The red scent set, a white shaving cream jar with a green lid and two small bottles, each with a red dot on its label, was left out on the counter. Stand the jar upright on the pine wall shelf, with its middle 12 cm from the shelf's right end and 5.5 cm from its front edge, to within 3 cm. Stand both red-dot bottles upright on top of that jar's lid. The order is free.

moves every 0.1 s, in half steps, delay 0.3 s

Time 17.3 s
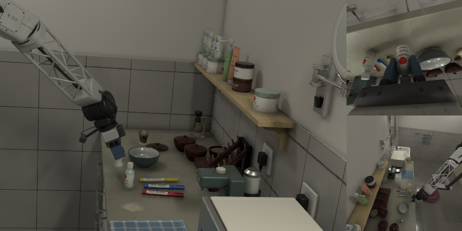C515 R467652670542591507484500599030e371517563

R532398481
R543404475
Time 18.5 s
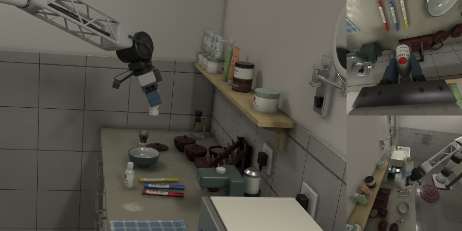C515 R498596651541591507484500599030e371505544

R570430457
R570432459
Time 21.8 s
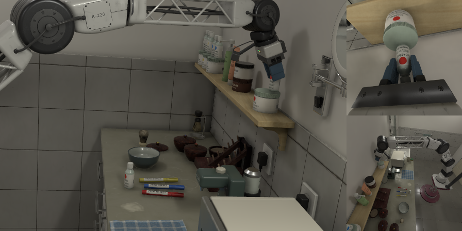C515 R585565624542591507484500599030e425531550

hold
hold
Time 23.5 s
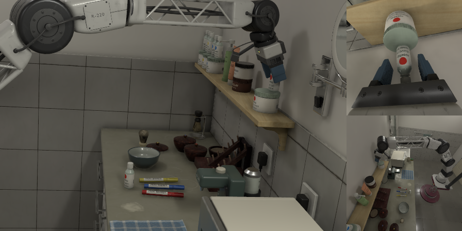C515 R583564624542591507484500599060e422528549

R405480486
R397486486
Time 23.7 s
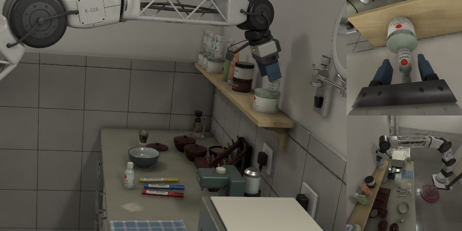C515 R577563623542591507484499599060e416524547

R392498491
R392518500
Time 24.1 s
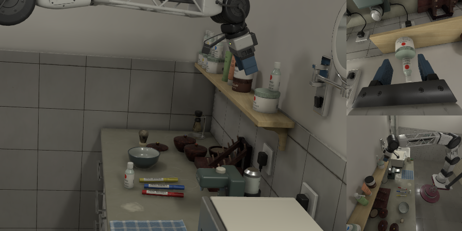C515 R560560620542590507484500599060e401514542

R411560521
R415564522
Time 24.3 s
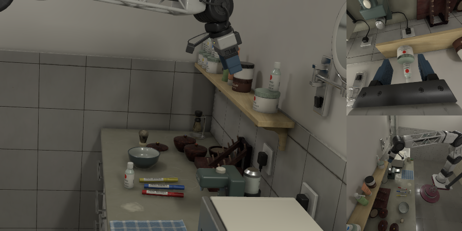C515 R545563620542590507484499599060e388507537

R415566524
R415564524
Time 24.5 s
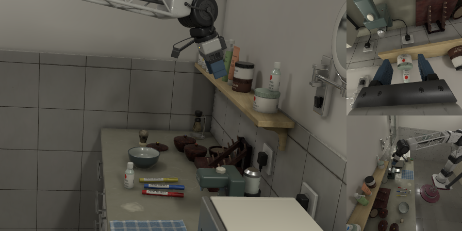C515 R538567622542590507484500599060e384506536

R415564524
R415564522
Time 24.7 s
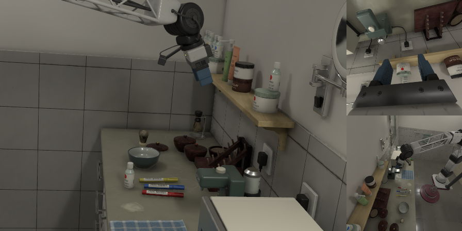C515 R528574624542591507484500599060e379504535

R413566523
R415564524
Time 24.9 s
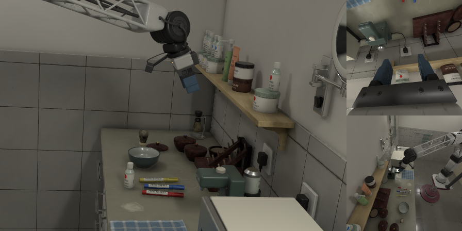C515 R517582627542591507484500599060e371503534

R417566524498500502500
R419568522
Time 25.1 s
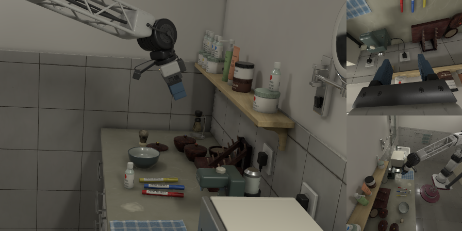C515 R510588629542591507484500599060e369502533

R422576519
R428578520
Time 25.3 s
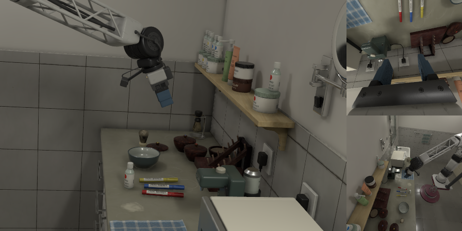C515 R501595632542591507484500599060e365502533

R432584519
R438586516
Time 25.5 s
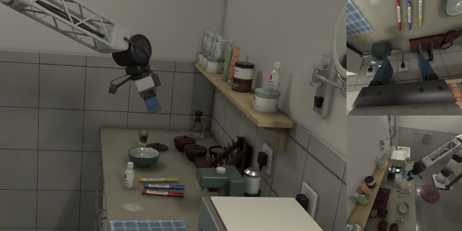C515 R490604635542591506484501599060e361502533

R443588514
R453584512
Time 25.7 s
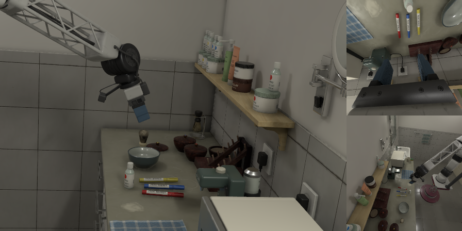C515 R482613637542591506484501599060e360503534

R462578510
R472566509
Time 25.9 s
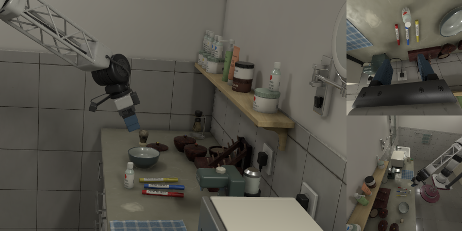C515 R476622639542591506484501599060e360504536

R479558506
R485542504
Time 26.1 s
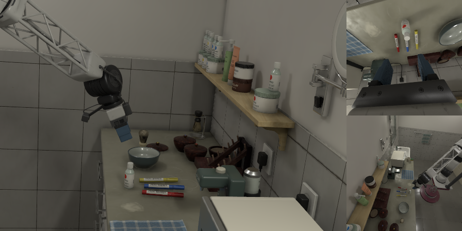C515 R471631640542591506484501599060e360506538

R489532502
R494516501
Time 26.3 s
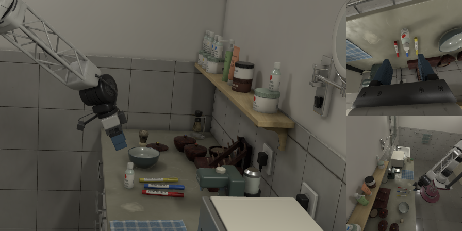C515 R468638641542591506484501599060e361507540

hold
R500498500
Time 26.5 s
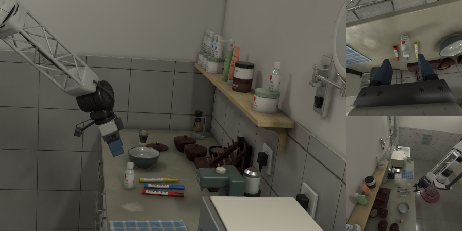C515 R467642641541591506484501599060e362508541

hold
R502502500
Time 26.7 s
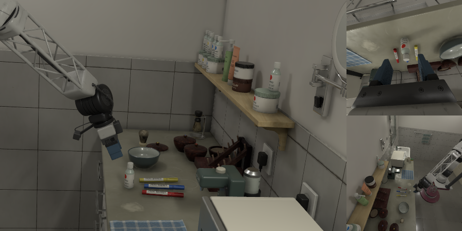C515 R466644641541591506484501599060e362508541

R508512503
R515524505500500498500
R525538506
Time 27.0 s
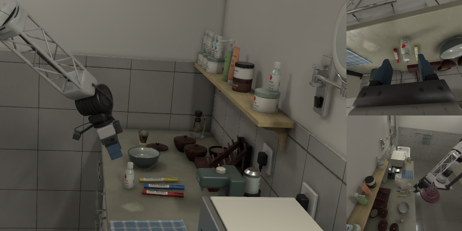C515 R466644641541591506484500599060e362508541

R531550507
R531556507502500500500
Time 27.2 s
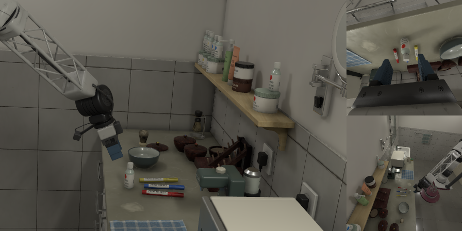C515 R467645642541591506484500599060e364509543

R532552505
R530544505
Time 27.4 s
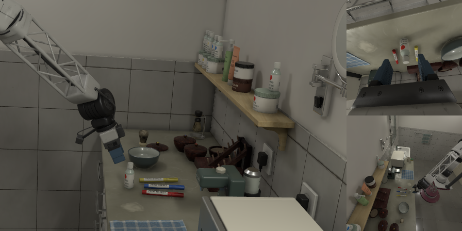C515 R470650642542590506484500599060e367512546

R524536502
R516524503
